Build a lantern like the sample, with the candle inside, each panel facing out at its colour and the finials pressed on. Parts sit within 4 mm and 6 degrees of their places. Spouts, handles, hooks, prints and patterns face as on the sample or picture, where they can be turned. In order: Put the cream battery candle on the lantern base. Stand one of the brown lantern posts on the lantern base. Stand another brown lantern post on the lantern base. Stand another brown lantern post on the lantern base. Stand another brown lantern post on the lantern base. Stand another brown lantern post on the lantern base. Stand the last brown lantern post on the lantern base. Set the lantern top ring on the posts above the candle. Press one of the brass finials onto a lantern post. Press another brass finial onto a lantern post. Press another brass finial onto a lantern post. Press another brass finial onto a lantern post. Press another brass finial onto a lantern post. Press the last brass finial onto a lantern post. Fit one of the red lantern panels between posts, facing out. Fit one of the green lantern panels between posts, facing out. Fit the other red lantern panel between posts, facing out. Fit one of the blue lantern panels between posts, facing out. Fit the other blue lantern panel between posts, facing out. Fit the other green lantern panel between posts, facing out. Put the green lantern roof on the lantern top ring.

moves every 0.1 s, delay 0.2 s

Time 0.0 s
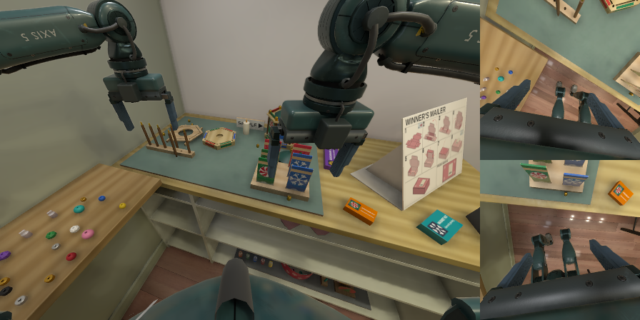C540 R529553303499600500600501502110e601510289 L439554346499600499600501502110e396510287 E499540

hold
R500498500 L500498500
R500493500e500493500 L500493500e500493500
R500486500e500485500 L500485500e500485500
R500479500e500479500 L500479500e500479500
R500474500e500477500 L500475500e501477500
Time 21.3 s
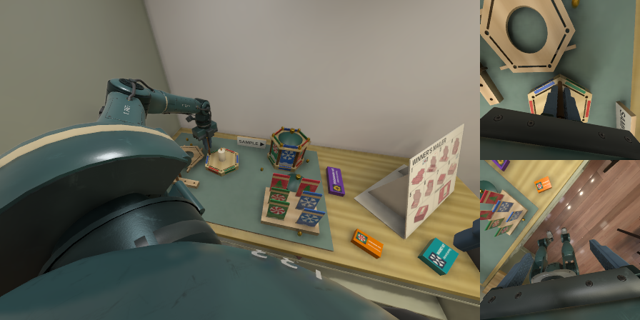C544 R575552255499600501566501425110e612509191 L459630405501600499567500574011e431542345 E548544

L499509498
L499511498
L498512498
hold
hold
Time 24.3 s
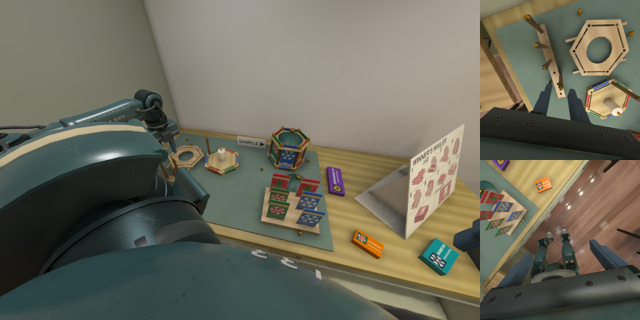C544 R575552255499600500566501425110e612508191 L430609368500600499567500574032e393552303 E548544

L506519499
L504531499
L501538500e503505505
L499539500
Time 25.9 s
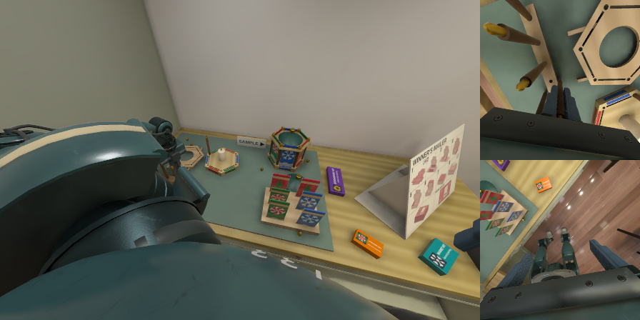C544 R575552255499600500566501425110e612508191 L432632367501600499567500574011e395552307 E548544

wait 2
L500489499e499502497
L502478501e498501495
L514469510e503499507
L527467519
L539473528
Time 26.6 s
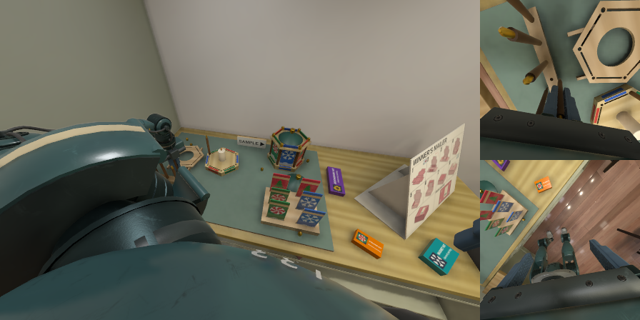C544 R575552255499600500566501425110e612508191 L432626368501600499567500574011e395553307 E548544

L545479532
L547484535500500499500
L548485536
L546487538
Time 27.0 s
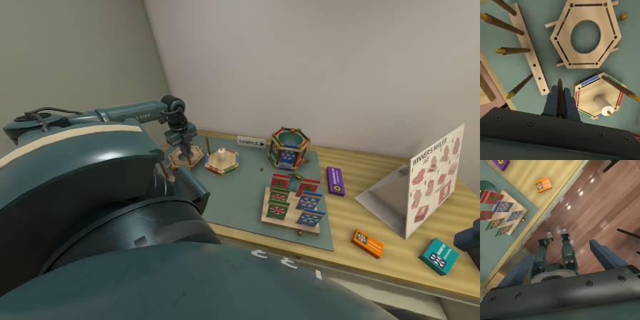C544 R575552255499600500566501425110e612508191 L446615378500600499567501574011e401548319 E548544

L543490540
L539494544
L535499546500501499500
L528512542
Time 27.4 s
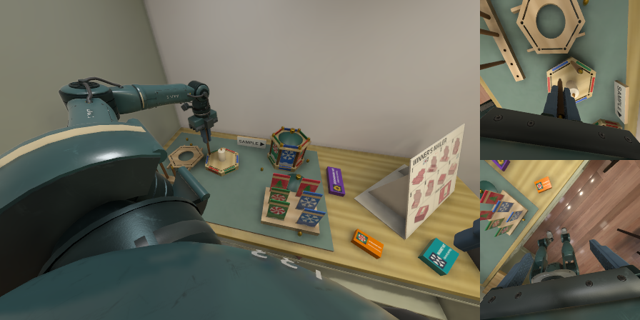C544 R575552255499600500566501425110e612508191 L464610394501600499567501575011e419539338 E548544

L521524534
L511528519
L503523507
L499514501
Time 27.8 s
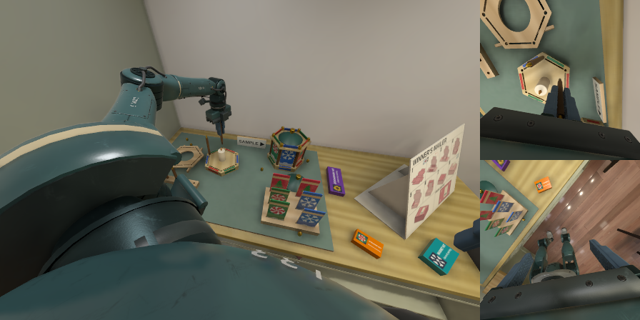C544 R575552255499600500566501425110e612508191 L477615413501600498567500574011e445540350 E548544

hold
hold
hold
L497495502500500501500
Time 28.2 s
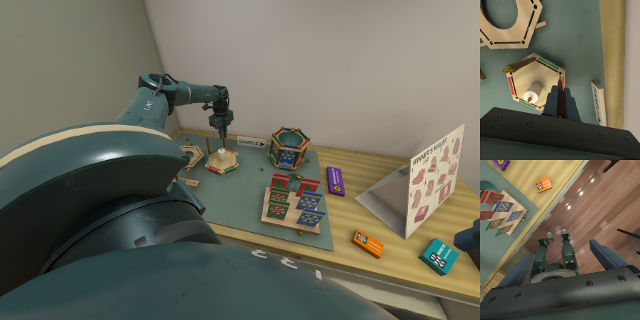C544 R575552255499600500566501425110e612508191 L478620414501600499567500574011e447541351 E548544

L495491503
L495496503
L496503503
L498505502
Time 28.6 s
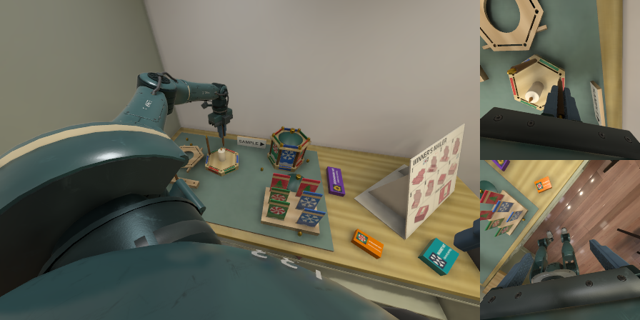C544 R575552255499600500566501425110e612508191 L477618415501600499567500574011e446541351 E548544

hold
hold
hold
L499504500501500500500
L499508500
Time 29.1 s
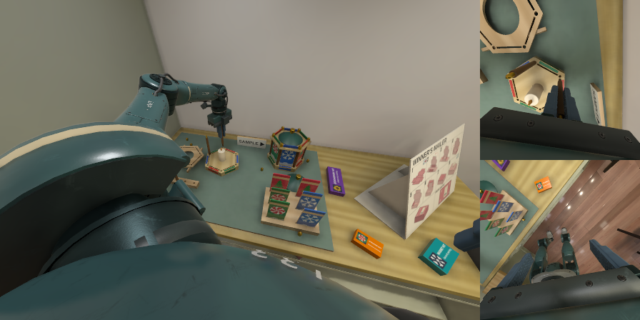C544 R575552255499600500566501425110e612508191 L476619415501600499567500574011e447541351 E548544

L499511499
L500511499
L500511500
L500510500
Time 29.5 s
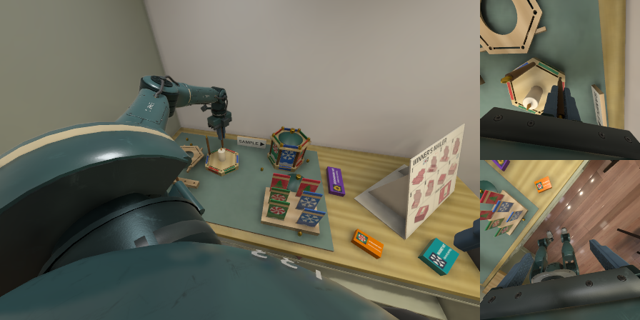C544 R575552255499600500566501425110e612508191 L475623415501600500567500574011e447543351 E548544

L500506500
hold
hold
L500509500
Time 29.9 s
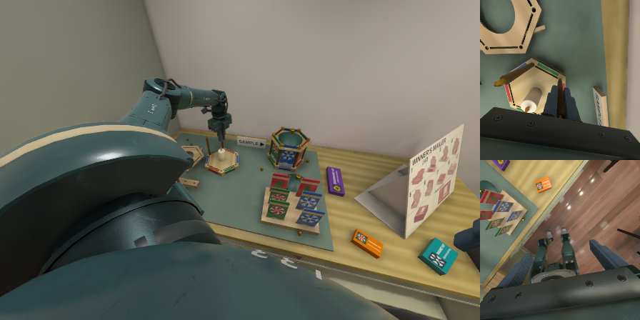C544 R575552255499600501566501425110e612508191 L475625416501600500567500574011e448544351 E548544

L499511499499501501500
L499512499
hold
hold
L499507499499500500500
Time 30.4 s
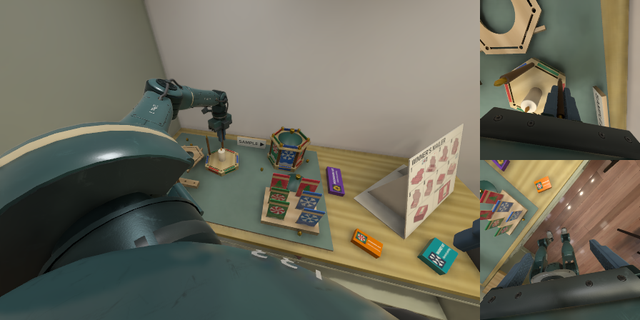C544 R575552256499600501566501425110e612509192 L475625416500600500567500574011e449544352 E548544

L500502500e500497500
L500499500e501494500
L501498500500500500500e501497501
L501501501
L500506501
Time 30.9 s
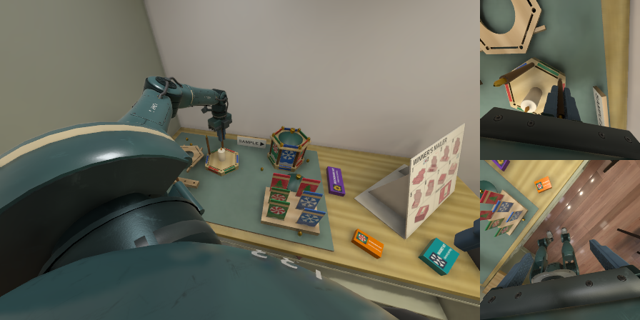C544 R575552255499600500566501425110e612508191 L475624415500600499567501574011e449543351 E548544

L500506500
L500503500
hold
hold
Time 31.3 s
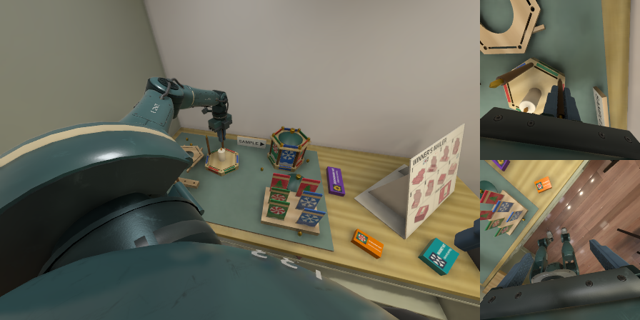C544 R575552255499600501566501425110e612508191 L476625416500600500567500574011e450543351 E548544

L500505500
L500509500
L500511500
L500513499
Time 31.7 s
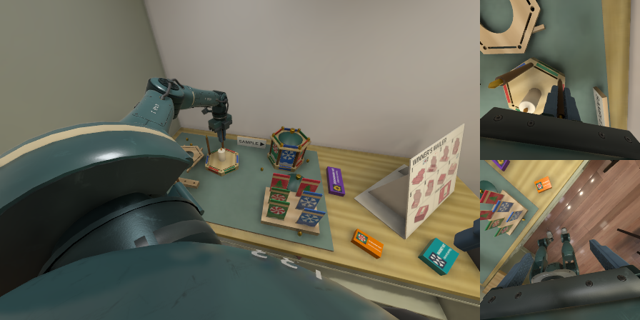C544 R575552255499600501566501425110e612508191 L476626416500600500567500574011e450544351 E548544

L500513499
L499512499
L499509499
hold
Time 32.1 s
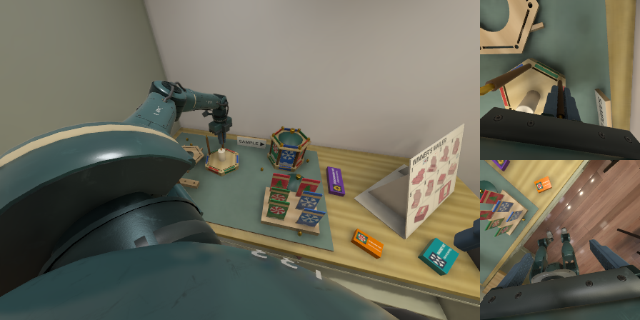C544 R575552255499600501566501425110e612508191 L476629416500600500567500574011e451545351 E548544

hold
L500505499
L500501500500500500512
hold
hold
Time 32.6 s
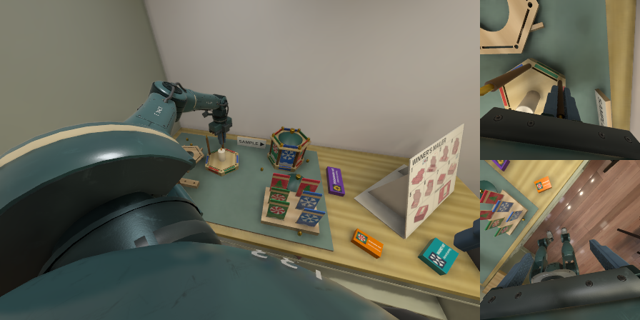C544 R575552255499600501566501425110e612508191 L476629416500600500567500574011e451545351 E548544

L500499499
L500497500
L500488500
L500475500
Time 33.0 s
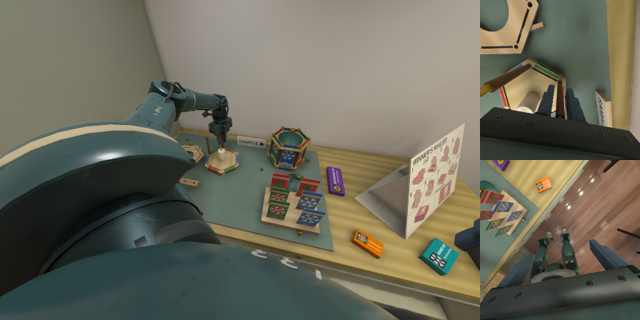C544 R575552255499600500566501425110e612508191 L476629415500600500567500574023e450545351 E548544

L500457501
L498446499500500500509
L491447488
L481457475
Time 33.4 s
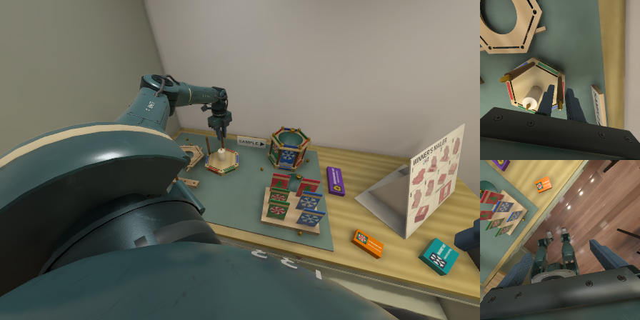C544 R575552255499600500566501425110e612508191 L476616415501600500567499574023e444538350 E548544

L471473462
L465487454
L463496450499499501500
L463499449
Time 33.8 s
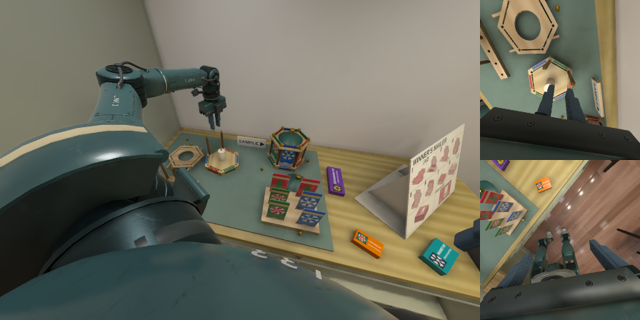C544 R575552255499600500566501425110e612508191 L469601406501600501567499574023e428536344 E548544

L462500448e456529455
L462500447e461533450
L463502448
L463504449499500501500
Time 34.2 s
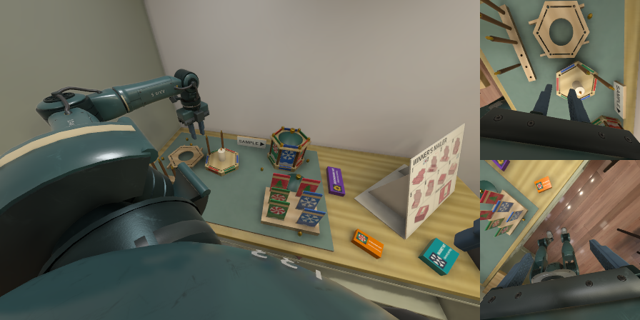C544 R575552255499600500566501425110e612508191 L454600384500600500567500574032e406546326 E548544

L465509451
L469515456
L479519472e488500465
L490520487
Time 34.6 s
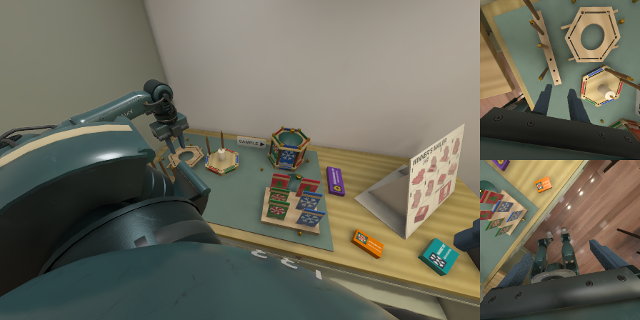C544 R575552255499600500566501425110e612508191 L439602363500600500567500574032e394555304 E548544

L497514497
hold
hold
hold
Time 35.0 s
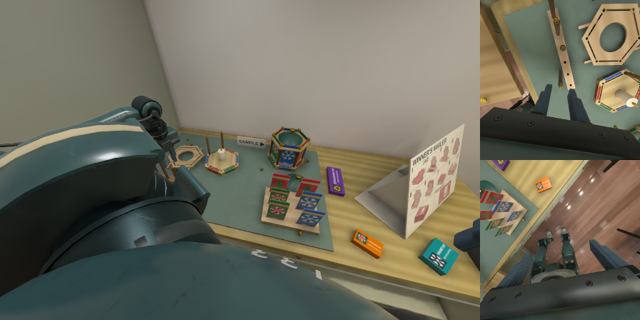C544 R575552255499600500566501425110e612508191 L434609355500600500567500574032e391555294 E548544

L501509500500500500493
L501519501500500499500
L500530501e501503501
L500538501e502506502
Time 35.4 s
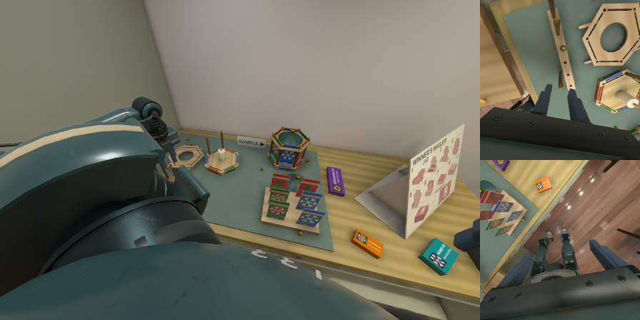C544 R575552255499600500566501425110e612508191 L434610355500600500567500574029e391555294 E548544

L500537500500500500500e502506503
L500531500e502505503
L499522500e502504503
L500514500
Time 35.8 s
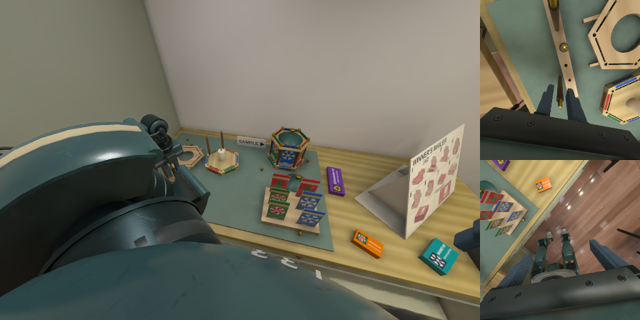C544 R575552255499600500566501425110e612508191 L434624355501600499567500574025e392557295 E548544

L500507500
hold
hold
L500500500500500500476
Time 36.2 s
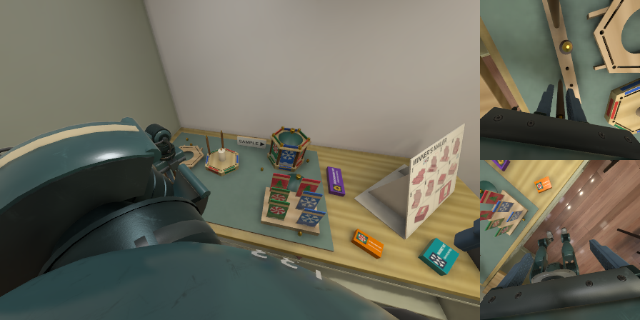C544 R575552255499600500566501425110e612508191 L434631356501600499567500574025e392558296 E548544

hold
hold
hold
hold
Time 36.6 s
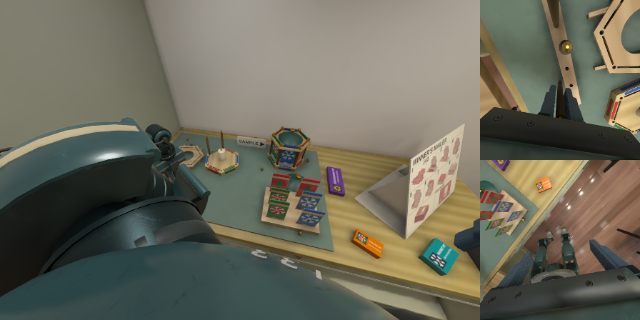C544 R575552255499600500566501425110e612508191 L434631356501600499567500574012e392558296 E548544

hold
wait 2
L500489500
L502478501
L512468505e501497506
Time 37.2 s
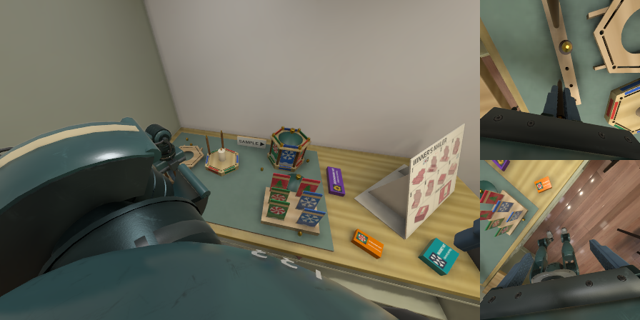C544 R575552255499600500566501425110e612508191 L434631356501600499567500574011e392558296 E548544

L525464512e506498520
L538472519e512495536
L548483524e519488549
L553490527500500499500e525485553
